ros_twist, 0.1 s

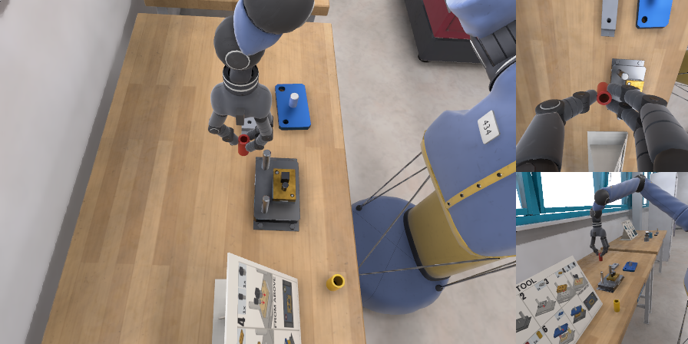R 697 -88 192, -1 -1 -100, -99 13 1, 14, tips 0 -19 176, 15 18 178, -15 18 178. Base. Camera 728 305 801, -8 -45 -89, -99 11 4

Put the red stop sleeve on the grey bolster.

twist: {linear: {x: -0.088, y: 0.228, z: 0.001}, angular: {x: 0.05, y: 0.05, z: 0.00}}
gripper: {position: 0.000}
thumb: {thumb_x: 0.000, thumb_y: 0.000, thumb_z: 0.000}
index: {index_x: 0.000, index_y: 0.000, index_z: 0.000}
middle: {middle_x: 0.000, middle_y: 0.000, middle_z: 0.000}
cmd_vel: {linear: {x: 0.000, y: 0.000}, angular: {z: 0.00}}
